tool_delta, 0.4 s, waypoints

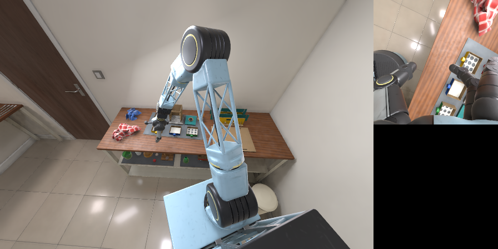R -238 768 597, -34 94 0, -27 -10 96, 80, tips 0 -59 176, 30 121 160, 0 44 178, -30 121 160. Camera 1780, 0 74 67, 100 0 0

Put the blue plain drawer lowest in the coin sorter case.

R448518536473504557475t500515500i500504497m500488500r500503497
